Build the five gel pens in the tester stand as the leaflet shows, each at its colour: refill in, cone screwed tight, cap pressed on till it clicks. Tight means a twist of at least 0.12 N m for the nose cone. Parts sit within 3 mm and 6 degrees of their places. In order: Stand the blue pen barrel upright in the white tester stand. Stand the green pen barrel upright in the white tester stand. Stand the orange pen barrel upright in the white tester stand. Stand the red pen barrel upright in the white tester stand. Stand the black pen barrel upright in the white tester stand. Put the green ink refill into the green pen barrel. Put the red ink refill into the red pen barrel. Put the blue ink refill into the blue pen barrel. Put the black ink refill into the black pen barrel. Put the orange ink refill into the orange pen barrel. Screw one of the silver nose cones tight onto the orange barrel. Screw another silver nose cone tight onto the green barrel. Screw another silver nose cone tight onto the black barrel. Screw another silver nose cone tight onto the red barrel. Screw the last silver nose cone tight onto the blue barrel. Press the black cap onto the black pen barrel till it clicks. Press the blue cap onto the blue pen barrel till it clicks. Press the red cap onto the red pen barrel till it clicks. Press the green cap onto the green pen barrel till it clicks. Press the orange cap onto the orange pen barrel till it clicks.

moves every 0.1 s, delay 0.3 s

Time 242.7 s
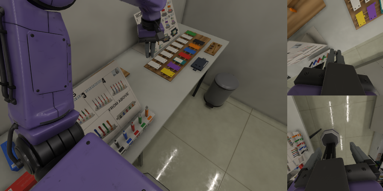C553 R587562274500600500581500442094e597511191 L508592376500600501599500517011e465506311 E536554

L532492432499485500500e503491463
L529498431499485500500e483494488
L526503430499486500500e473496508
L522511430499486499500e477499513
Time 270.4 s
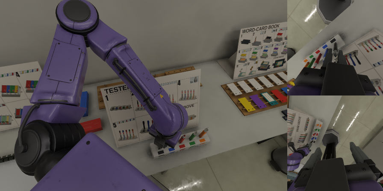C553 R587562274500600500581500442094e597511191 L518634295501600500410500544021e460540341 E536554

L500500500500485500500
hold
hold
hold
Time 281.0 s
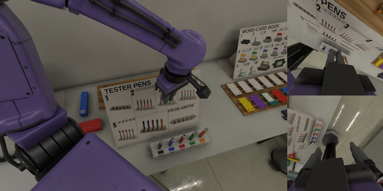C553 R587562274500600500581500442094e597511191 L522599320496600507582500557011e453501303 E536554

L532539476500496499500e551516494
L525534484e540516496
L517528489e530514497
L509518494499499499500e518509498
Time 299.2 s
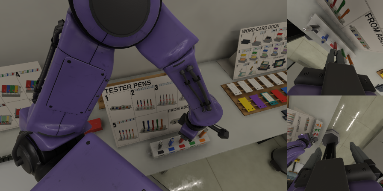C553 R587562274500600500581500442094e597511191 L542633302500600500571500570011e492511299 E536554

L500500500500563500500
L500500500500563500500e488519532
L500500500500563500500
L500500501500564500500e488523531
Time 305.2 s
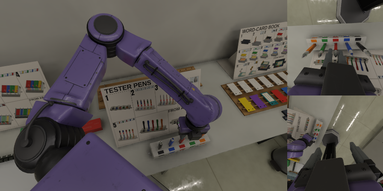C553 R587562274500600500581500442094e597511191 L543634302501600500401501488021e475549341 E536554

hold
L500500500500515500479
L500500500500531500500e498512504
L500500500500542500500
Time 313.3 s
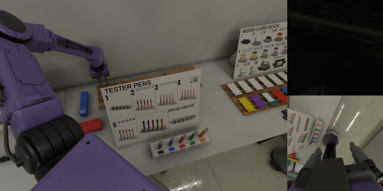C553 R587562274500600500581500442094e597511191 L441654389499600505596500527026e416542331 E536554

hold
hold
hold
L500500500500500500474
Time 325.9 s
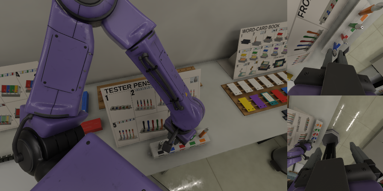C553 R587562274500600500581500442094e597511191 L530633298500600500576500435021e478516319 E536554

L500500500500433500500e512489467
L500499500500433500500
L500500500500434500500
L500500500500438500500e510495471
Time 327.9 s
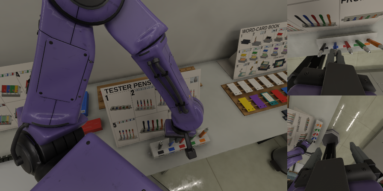C553 R587562274500600500581500442094e597511191 L530633298500600500599501486011e481511310 E536554

L500500500499565500500
L500501500500565500500e489526528
L500501500500566500500
L500500500500566500500e489527523
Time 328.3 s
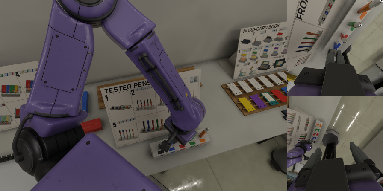C553 R587561274500600500581500442094e597511191 L530633298499600500556501417011e476519323 E536554

L500500500499565500500
L500500500499565500500e490526519
L500500499500565500500
L500500499500566500500e492525515
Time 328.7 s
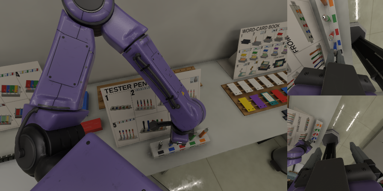C553 R587562274500600500581500442094e597511191 L530633298499600501476501403011e472528332 E536554

L500501499500566500500
L500501500499566500500e492525513
L500501500499566500500
L500500500499566500500e493524510
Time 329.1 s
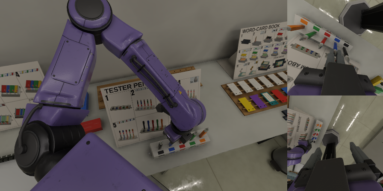C553 R587562274500600500581500442094e597511190 L530633298500600501412500453011e469537338 E536554

L500500500500566500500
L500500499500565500500e494523508
L500500499500565500500
L500500499499566500500e495523506
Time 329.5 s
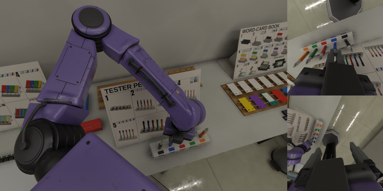C553 R587562274500600500581500442094e597511190 L530633299500600500406500534011e467545342 E536554

L500500500499566501500
L500501500499566501500e497520504
L500501500500566500500
L500501499500566500500e496521504
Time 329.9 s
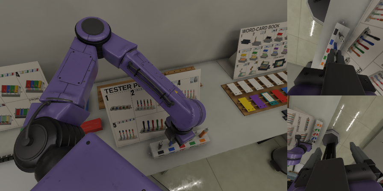C553 R587562274500600500581500442094e597511191 L530633298500600500462500593011e465553345 E536554

L500500499500562500500
L500500499499542500500
L500500500499520500500
hold
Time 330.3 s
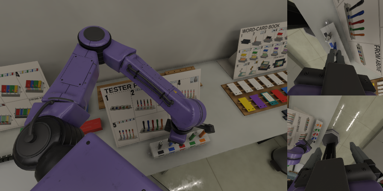C553 R587562274500600500581500442094e597511191 L530633298500600500544500590011e464560346 E536554

L500500500500501500500
hold
L500500500500496500515
L500500500500477500510e500496500
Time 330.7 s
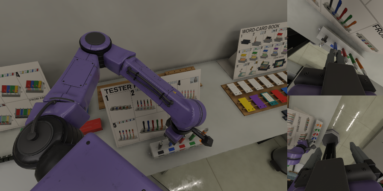C553 R587562274500600500581500442094e597511191 L530634298500600500574501568011e463563346 E536554

L500500500500455500500
L500500500500440500500e502484498
L500499500500435500500
L500499500500434500500e502482497
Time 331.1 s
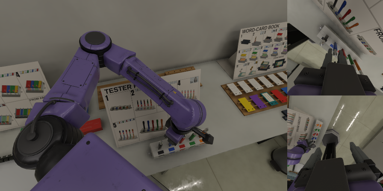C553 R587562274500600500581500442094e597511191 L530634298500600500562501579021e463563346 E536554

L500499500501434500500
L499500500501434500500e503482496
L499500500501434500500
L500500500500434500500e504481494
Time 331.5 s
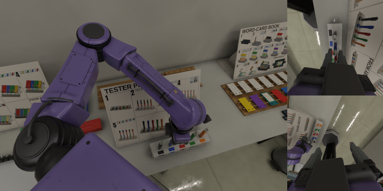C553 R587562274500600500581500442094e597511191 L530634299500600499485501599021e464556345 E536554

L500500500500434500500
L500500500500434500500e505480493
L500499500500434500500
L500499500500435500500e505479491
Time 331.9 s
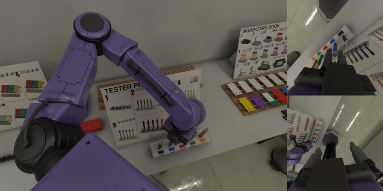C553 R587561274500600500581500442094e597511191 L530633298500600500416500555021e466549343 E536554

L500499500500435500500
L500500500500434500500e507479488
L500500500500434500500
L500500500500434500500e508478485
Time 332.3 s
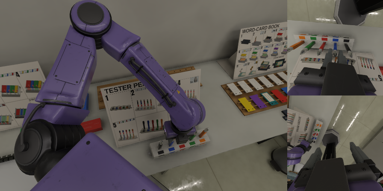C553 R587562274500600500581500442094e597511191 L530633298500600500403500474021e468541340 E536554

L500499500500435500500
L500499500500434500500e509477482
L500500500500434500500
L500500500500434500500e511476478
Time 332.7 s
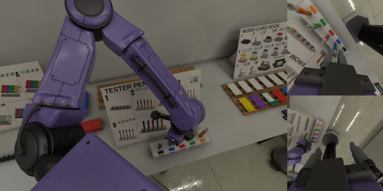C553 R587562274500600500581500442094e597511191 L530633298500600500454500411021e471532335 E536554

L500500500500435500500
L500499500500435500500e511477472
L500500500500434500500
L500500500500434500500e511479468
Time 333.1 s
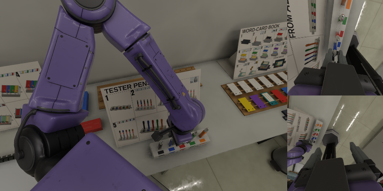C553 R587562274500600500581500442094e597511191 L530634298500600500536500407021e474523328 E536554

L500500500500434499500
L500499500500435499500e512483467
L500499500500435500500
L500500500500435500500
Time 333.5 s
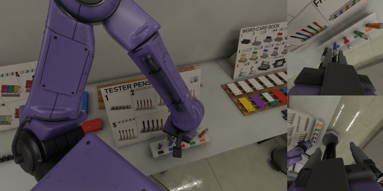C553 R587561274500600500581500442094e597511191 L530633298500600500593501464021e479514316 E536554

L500500500500434500500e511490468
L500500500500434500500
L499500500500439500500
L500500501500458500500
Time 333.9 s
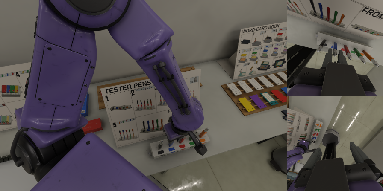C553 R587562274500600500581500442094e597511191 L530634298500600500589500545021e484509304 E536554

hold
L500500500500495500500
hold
hold
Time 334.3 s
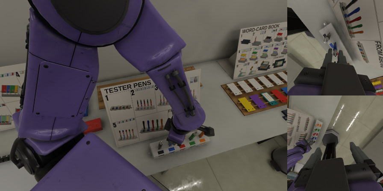C553 R587562274500600500581500442094e597511191 L530634299500600500541500591021e487507293 E536554

L500500499500524500479e495502512
L500500499500547500500
L500500500500562500500e489506531
L500500501500565500500
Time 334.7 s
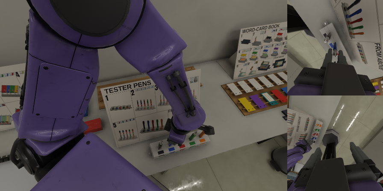C553 R587562274500600500581500442094e597511191 L530634298500600500541500591020e488506293 E536554

L500500500500565500500e488510535
L500500500500565500500
L500500500500565500500
L500500500500565500500e487517535
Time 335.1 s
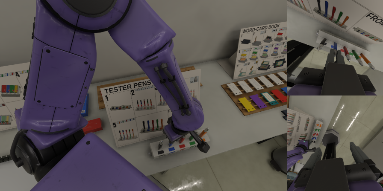C553 R587561274500600500581500442094e597511190 L530633298500600501593500538011e484508302 E536554

L500500500500565500500
L500500500500564500500e486523535
L500500500500565500500
L500500500500565500500e487525530
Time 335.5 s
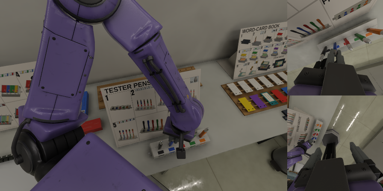C553 R587562274500600500581500442094e597511191 L530634298500600501590500457011e480513314 E536554

L500500500500565500500
L500501499500565500500e489526524
L500501499500565500500
L500501499500565500500e490526520
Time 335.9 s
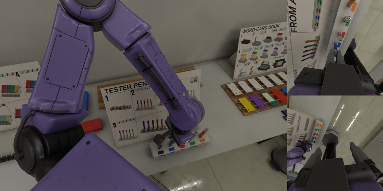C553 R587562274500600500581500442094e597511190 L530634298500600500529500404011e475522326 E536554

L500500500500565500500
L500500500500565500500e491526517
L500500500500565500500
L500500499500565500500e493525513
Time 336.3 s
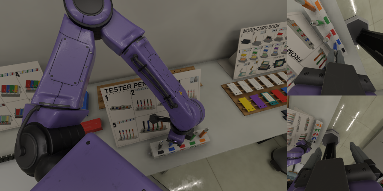C553 R587561274500600500581500442094e597511190 L530634298500600500449500414011e471531334 E536554

L500500499500565500500
L500500500500561500500e494522510
L500500500500542500500
L500500500500521500500
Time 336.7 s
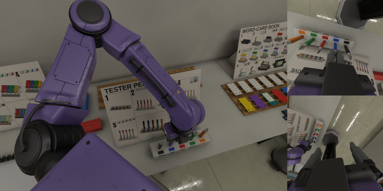C553 R587562274500600500581500442094e597511191 L530633298500600500402500479011e468539340 E536554

hold
hold
hold
L500500500500515500500
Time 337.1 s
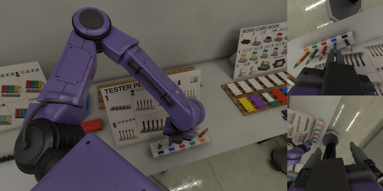C553 R587562274500600500581500442094e597511191 L530634298500600500404500527011e467545342 E536554

L500501500500530500500
L500500500500541500500e496515505
L500500500499543500500
L500500500499544500500
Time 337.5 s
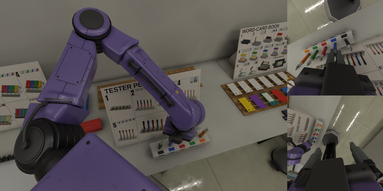C553 R587562274500600500581500442094e597511191 L530634299500600500407500537011e466546342 E536554

L500500500500544499500
L500500499500544499500e496515504
L500500499500544500500
L500500499500544500500
